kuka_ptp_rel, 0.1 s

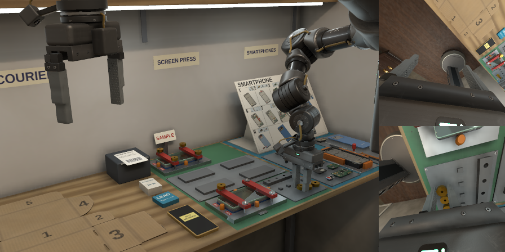R joints 77 40 -125 129 -60 -34 -67, 306 -275 878, 0 0 -100, 87 -50 0, 25. L joints 137 38 -133 99 -75 33 141, 516 366 1258, 0 0 -100, 0 -100 0, 110. Torso joints 864. Base. Camera 133 802 1391, 43 -85 -29, -90 -44 -3

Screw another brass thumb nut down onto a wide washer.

R: PTP_REL {A1 1.77, A2 -1.66, A3 0.69, A4 1.04, A5 -1.47, A6 1.74, A7 0.31}
R: GRIP(19.2)
L: PTP_REL {A1 -0.04, A2 -0.02, A3 -0.03, A4 -0.09, A5 0.01, A6 0.01, A7 -0.08}
